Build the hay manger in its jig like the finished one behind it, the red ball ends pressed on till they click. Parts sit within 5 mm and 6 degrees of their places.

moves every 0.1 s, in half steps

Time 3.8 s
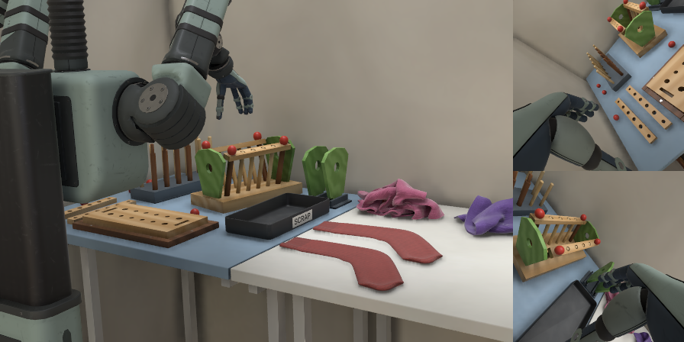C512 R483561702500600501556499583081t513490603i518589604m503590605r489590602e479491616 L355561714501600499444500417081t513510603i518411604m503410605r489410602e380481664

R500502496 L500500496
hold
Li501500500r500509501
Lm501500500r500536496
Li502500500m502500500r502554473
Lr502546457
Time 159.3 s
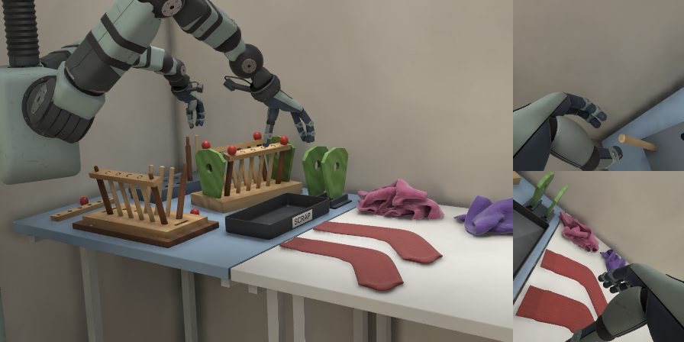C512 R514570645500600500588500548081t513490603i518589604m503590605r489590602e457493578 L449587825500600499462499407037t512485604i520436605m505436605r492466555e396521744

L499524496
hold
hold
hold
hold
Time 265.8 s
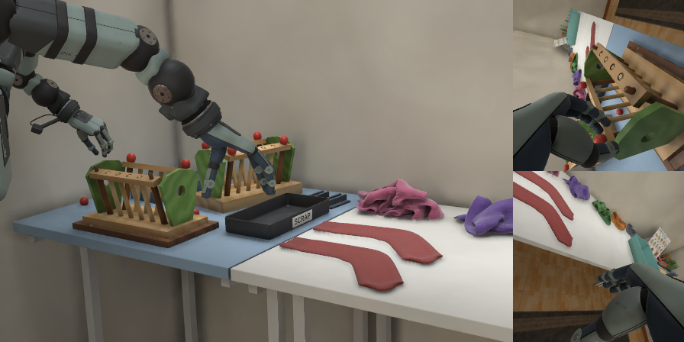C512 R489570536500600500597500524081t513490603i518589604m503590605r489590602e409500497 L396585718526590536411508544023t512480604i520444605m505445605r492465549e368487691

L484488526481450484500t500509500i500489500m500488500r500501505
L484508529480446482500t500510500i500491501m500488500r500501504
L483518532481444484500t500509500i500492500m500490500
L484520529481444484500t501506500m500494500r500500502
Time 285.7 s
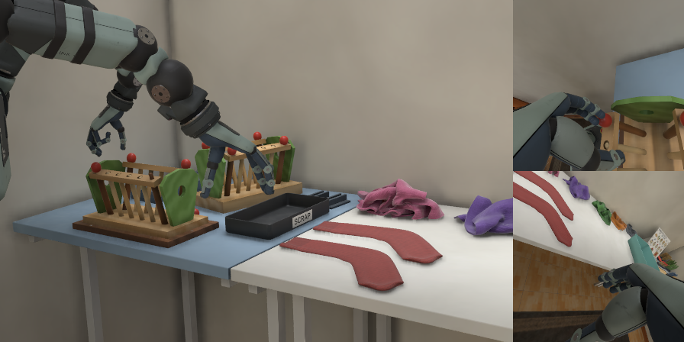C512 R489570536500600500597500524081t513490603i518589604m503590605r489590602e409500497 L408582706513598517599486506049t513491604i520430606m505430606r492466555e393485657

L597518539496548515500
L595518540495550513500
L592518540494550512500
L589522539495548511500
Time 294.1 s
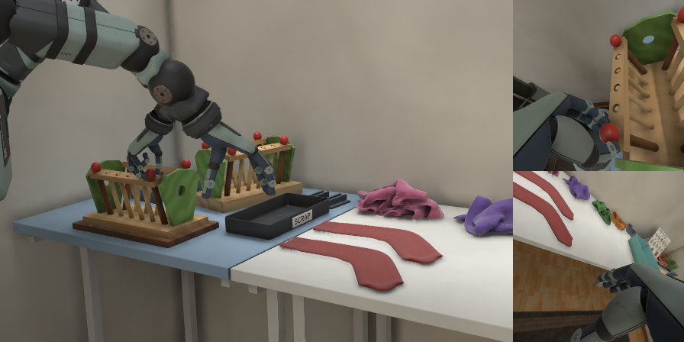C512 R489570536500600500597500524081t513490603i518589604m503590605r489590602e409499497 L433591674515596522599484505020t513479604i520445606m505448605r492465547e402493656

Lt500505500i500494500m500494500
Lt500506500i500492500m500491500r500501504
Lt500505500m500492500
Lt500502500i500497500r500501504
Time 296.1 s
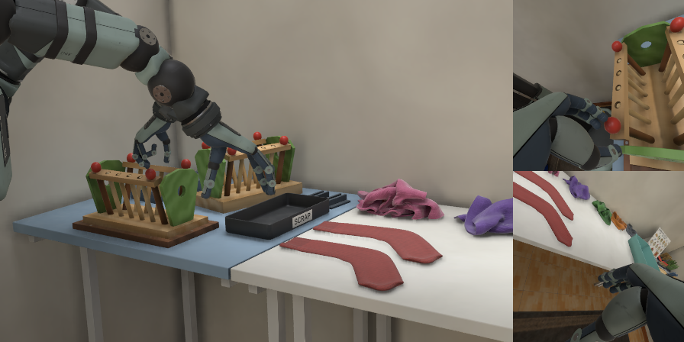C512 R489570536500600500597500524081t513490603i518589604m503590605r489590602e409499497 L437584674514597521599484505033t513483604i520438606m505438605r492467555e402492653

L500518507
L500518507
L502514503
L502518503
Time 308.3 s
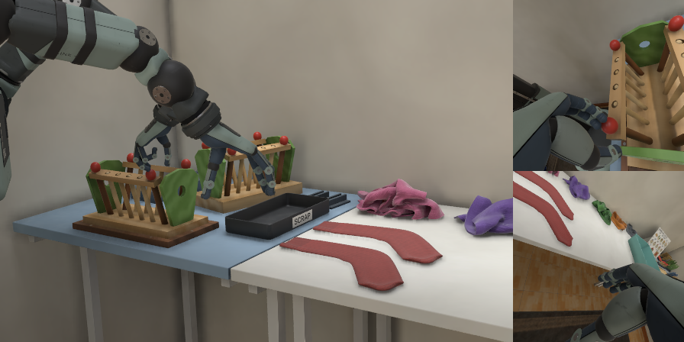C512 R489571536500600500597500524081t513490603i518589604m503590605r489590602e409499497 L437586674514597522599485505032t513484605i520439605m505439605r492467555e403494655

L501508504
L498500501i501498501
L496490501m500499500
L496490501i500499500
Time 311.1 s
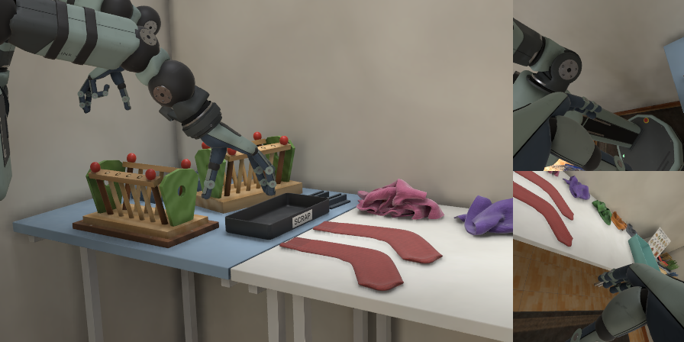C512 R490571536500600500597500524081t513490603i518589604m503590605r489590602e409500497 L415549654500600500600500506075t512505605i520417606m505417605r492467555e376476648

hold
hold
hold
hold
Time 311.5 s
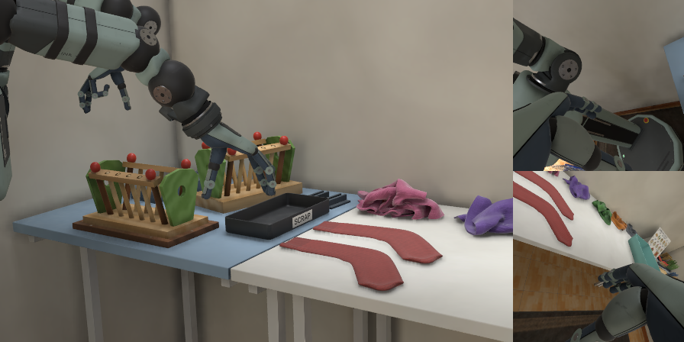C512 R489571536500600500597500524081t513490603i518589604m503590605r489590602e409500497 L415549654500600500600500506075t512505605i520417606m505417605r492467555e376476648

done
